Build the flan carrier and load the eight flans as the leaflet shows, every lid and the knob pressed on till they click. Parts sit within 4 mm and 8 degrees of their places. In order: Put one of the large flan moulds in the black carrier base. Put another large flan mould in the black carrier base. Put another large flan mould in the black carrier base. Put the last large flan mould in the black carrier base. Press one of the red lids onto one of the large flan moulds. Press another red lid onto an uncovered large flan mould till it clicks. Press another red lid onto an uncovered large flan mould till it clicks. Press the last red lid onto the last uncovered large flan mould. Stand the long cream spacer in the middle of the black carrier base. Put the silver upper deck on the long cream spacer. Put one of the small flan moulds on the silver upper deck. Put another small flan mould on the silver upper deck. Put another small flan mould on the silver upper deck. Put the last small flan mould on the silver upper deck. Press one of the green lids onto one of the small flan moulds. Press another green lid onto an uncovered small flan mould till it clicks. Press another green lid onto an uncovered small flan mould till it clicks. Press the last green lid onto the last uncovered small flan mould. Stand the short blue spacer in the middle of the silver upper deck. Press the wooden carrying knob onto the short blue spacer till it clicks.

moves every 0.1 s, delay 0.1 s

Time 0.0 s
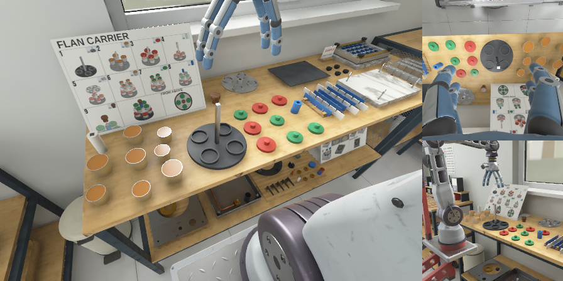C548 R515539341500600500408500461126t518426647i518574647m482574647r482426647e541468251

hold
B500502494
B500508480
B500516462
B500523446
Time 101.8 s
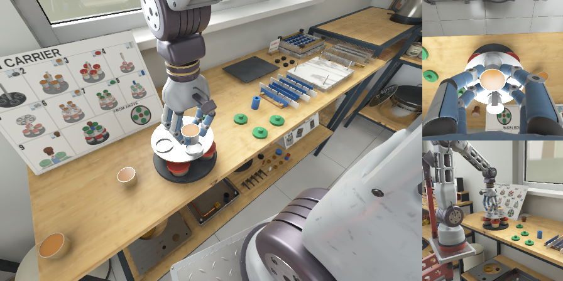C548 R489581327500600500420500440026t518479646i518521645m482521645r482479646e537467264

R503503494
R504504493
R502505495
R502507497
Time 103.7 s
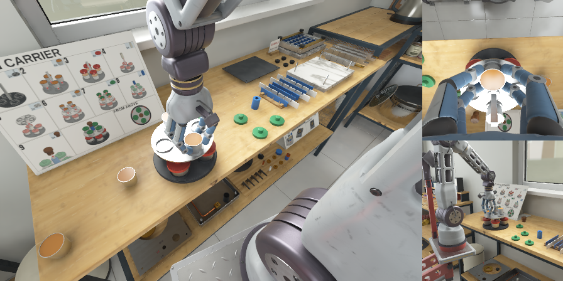C548 R490586325500600500420500440030t518477646i518523646m482523646r482477646e536467264

R490465494501489501500t500492500
R482462490501484501500i500505501m500506501
R472468484501482501500
R466478479501481501500r500499501
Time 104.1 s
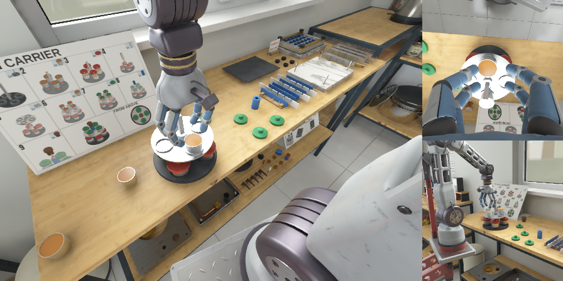C548 R486574323499600501429500429048t518468646i518532646m482532646r482468646e541468258

R463489476501481502500
R464496476501481502500
R465501476500481502500
R466504476500481503500
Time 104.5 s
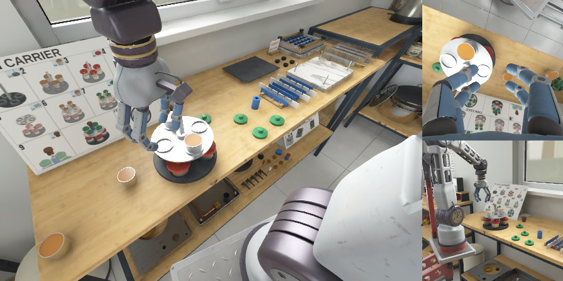C548 R470568313497600503453501412048t518468646i518532647m482533647r482467647e542468260

R467507476500481503500
R468509476500482503500
R468511476500482503500
R470511476500481502500
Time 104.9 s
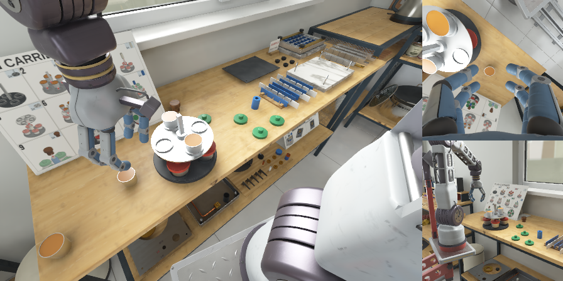C548 R458570304493600502475501403048t518468646i518532647m482533647r482467647e538467263

R470513476500481502500
R471514476499481503500
R471515476499481503500
R471516476499481503500
